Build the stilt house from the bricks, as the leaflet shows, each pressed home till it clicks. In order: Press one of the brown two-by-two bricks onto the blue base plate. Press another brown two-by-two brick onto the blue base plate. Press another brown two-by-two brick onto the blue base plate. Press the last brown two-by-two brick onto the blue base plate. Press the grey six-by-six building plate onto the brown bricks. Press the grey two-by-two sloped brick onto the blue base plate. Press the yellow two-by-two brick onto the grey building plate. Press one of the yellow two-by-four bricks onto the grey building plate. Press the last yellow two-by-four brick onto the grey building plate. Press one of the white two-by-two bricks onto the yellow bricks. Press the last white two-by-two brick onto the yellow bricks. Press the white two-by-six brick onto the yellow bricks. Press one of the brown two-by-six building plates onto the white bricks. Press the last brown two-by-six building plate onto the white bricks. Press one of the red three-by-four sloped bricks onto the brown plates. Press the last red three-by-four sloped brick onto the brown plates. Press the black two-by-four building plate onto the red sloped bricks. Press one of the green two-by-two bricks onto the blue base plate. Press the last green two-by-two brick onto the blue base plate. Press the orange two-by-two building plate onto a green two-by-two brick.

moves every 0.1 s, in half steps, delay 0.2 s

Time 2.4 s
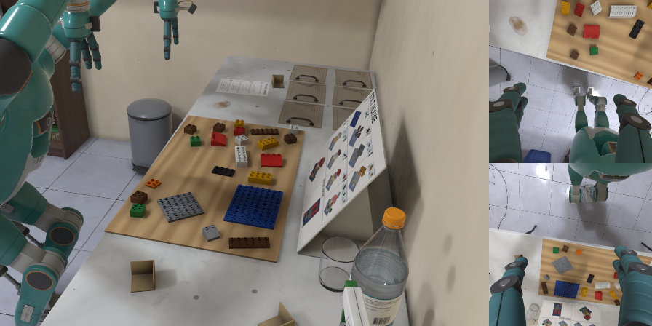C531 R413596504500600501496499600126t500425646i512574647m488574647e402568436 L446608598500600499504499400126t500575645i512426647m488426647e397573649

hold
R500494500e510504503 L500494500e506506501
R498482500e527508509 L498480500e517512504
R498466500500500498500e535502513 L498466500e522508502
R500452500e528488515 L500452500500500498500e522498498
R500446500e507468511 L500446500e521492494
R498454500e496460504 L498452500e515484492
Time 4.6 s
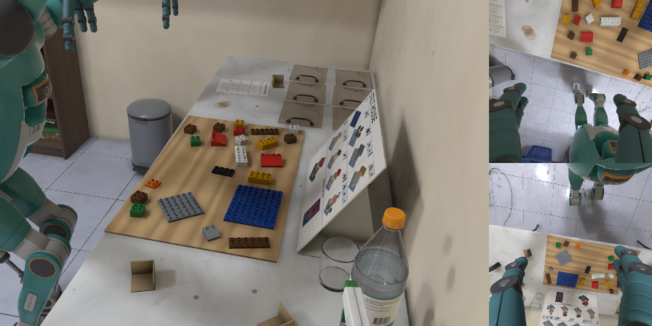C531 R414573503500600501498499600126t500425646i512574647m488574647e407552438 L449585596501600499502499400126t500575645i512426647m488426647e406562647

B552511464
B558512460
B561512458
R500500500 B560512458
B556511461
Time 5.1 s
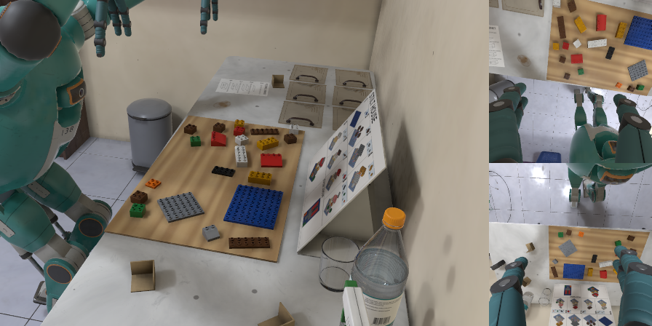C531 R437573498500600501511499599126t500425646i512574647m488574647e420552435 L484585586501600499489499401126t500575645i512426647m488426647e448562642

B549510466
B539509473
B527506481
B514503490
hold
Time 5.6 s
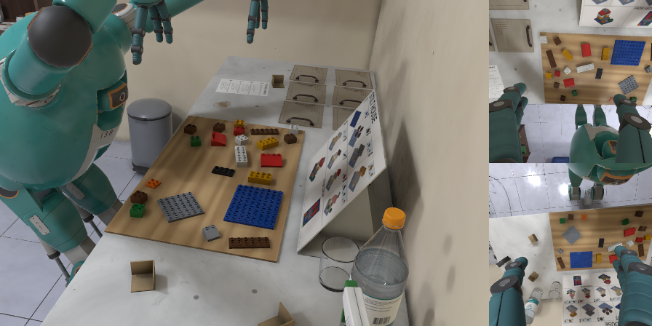C531 R457574491500600501522499597126t500425646i512574647m488574647e432552430 L514586573500600499478499403126t500575645i512426647m488426647e483562632

hold
hold
hold
hold
hold
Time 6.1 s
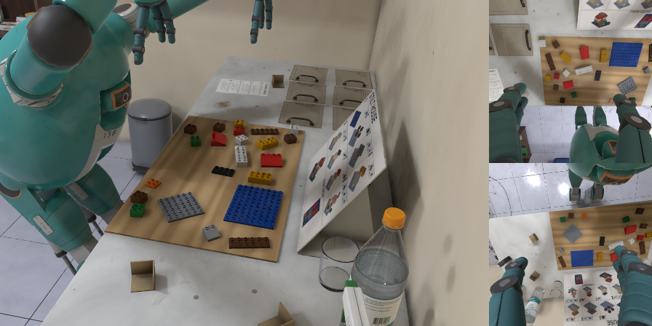C531 R456574491500600501523499597126t500425646i512574647m488574647e432552430 L513585572500600499477499403126t500575645i512426647m488426647e484562632

hold
hold
E505510
E518534
E533563
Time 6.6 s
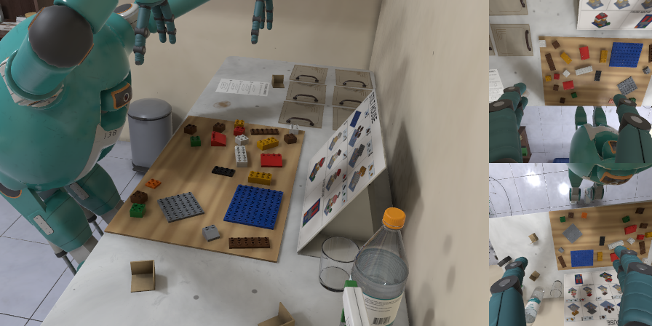C531 R456574491500600501523499597126t500425646i512574647m488574647e432552430 L514585572500600499477499403126t500575645i512426647m488426647e484562632

E543581
E541578
E528553
hold
hold
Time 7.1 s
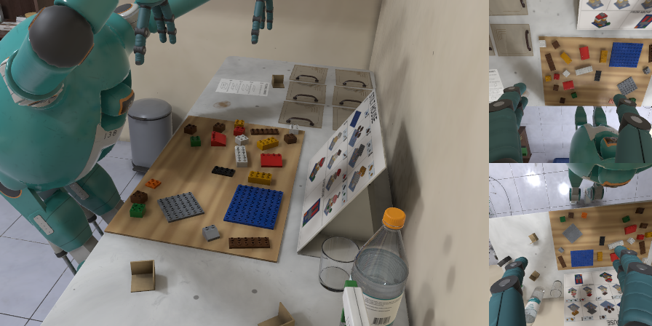C531 R456574491500600501523499597126t500425646i512574647m488574647e432552430 L514585572500600499477499403126t500575645i512426647m488426647e484562632

hold
hold
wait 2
R501514516t500504500i500496500m500496500e501494504 L507516503500502500500t500496500i500504500m500504500e497500507
R502530536500496500500t500512500i500488500m500488500e504488512 L515538506500504500500t500488500i500512500m500512500e492500515
R504550560500488500500e524492524 L526564512500514500500t500488500i500512500m500512500e487504522
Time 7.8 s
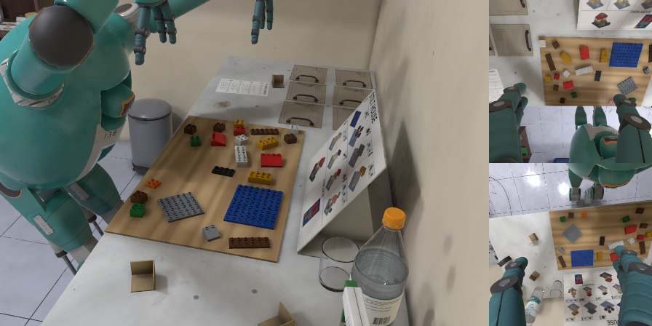C531 R456574491500600501523499597126t500425646i512574647m488574647e432552430 L514586572500600499477499403126t500575645i512426647m488426647e484562632

R505568580500480500500t500510499i500490499m500490499e547504537 L533586517500524500500t500490500i500511500m500511500e496520523
R505580594500470500500t500507499i500490499m500490499e563512552 L540602522500534500500t500493500i500511500m500511500e506538523
R508582600500462500500t500506500i500489500m500489500e571518563 L544610521500542500500t500494500i500511500m500511500e509544519
R507584602502458500500t500506500i500488500m500488500e574526571 L546612521500546500500t500494500i500511500m500511500
R505586603502456500500t500506500i500487500m500487500e572530579 L544612519500546500500t500494500i500511500m500511500
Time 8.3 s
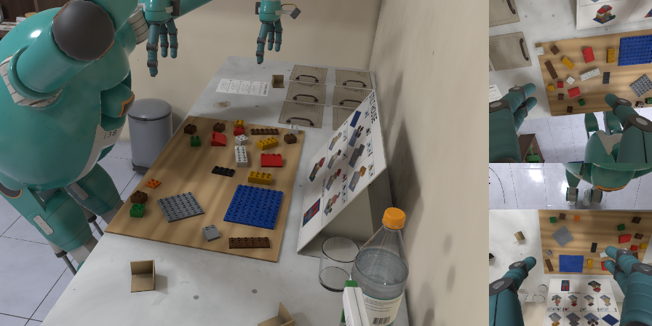C531 R457590510500600500505500600099t500440645i512557646m488557646e445552442 L522607576500600499457499410099t500560646i512444647m488444647e484569637

R505586603502456500500t500507500i500488500m500488500e567534586 L544612519500546500500t500493500i500511500m500511500
R506584600500456500500t500508500i500488500m500488500e562540591 L544612521500546500500t500492500i500511500m500511500
R506582600500456500500t500509500i500495500m500495500e554542593 L544612521500544500500t500491500i500511500m500511500
R505584603502456500500t500509500i500495500m500495500 L544612521500544500500t500491500i500505500m500505500e512558496
R506584600502458500500t500509500i500496500m500496500 L542606520500542498500t500491500i500505500m500505500
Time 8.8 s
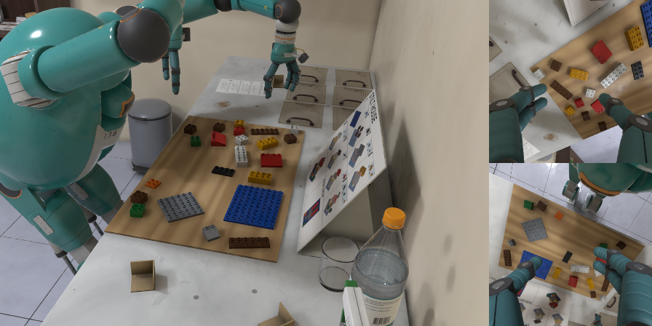C531 R459613537500600500465500594072t500450646i512539647m488539647e462562466 L534637581499600500424499435073t500550646i512460647m488460647e487582638

R506586600502456500500t500509500i500496500m500496500e533568600 L537602518502538498500t500492500
R507584602502456500500t500503500i500497500m500497500 L529584514502526498500t500500499i500502500m500502500
R506584600502456500500t500512498i500489498m500489498 L520568509500512500500t500493499i500508499m500508499
R506584600502458498500t500502500i500498500m500498500 L511546504t500497500i500501500m500501500
R506584600502458498500t500513498i500491499m500491499 L502530502t500492499i500505499m500505499
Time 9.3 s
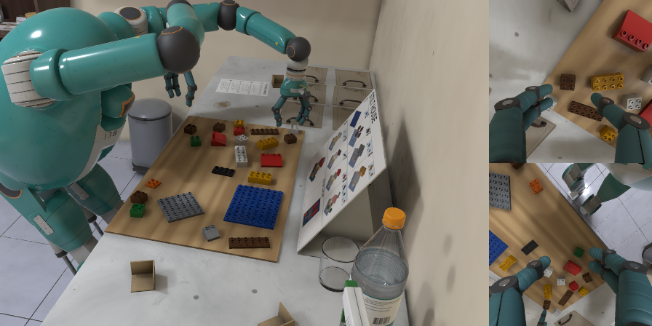C531 R460636565499600500431500572056t500461646i512534647m488534647e469578493 L544663585500600500408500462058t500540646i512466647m488466647e490595635

R506582598502462500500t500498501i500505501m500505501 L500514500t500498500i500497500m500497500
R507580590500468500500 L500504500
R506574574500480498500t500495501e473542571 L500500500500502500500
R505566554502490498500e476534555
R505550528i500501500m500501500e486526529 L500500500500500500500
